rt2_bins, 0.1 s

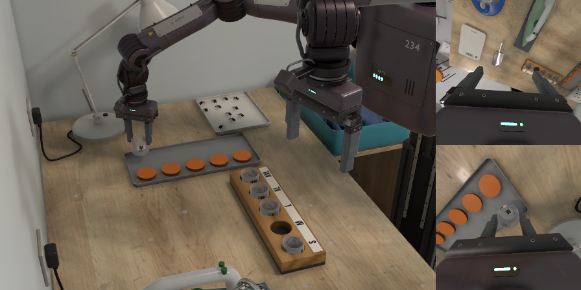R 484 -584 884, 0 0 -100, 60 -80 0, 47. L 558 178 1269, 0 0 -100, 0 -100 0, 110. Base. Camera 1148 722 1774, -49 -68 -53, -81 59 -1

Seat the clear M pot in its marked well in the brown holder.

0 126 139 135 128 128 128 154 128 128 128 128 128 128 0 128 128 128
